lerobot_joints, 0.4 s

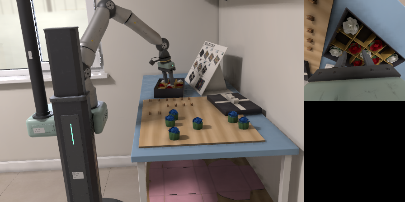R joints 24 39 -36 101 32 41 -17, 392 -435 75, 8 -13 -99, 85 53 0, 48. Torso joints 473. Camera -1297 -344 475, 96 1 -29, -1 -100 -6
{"j1.pos": 23.8, "j2.pos": 38.7, "j3.pos": -36.3, "j4.pos": 100.8, "j5.pos": 32.1, "j6.pos": 41.5, "j7.pos": -17.3, "grip.pos": 44, "t1.pos": 473.4}

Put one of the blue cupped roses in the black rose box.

{"j1.pos": 29.1, "j2.pos": 29.9, "j3.pos": -37.7, "j4.pos": 109.8, "j5.pos": 28.1, "j6.pos": 41.7, "j7.pos": -27.1, "grip.pos": 49, "t1.pos": 473.3}
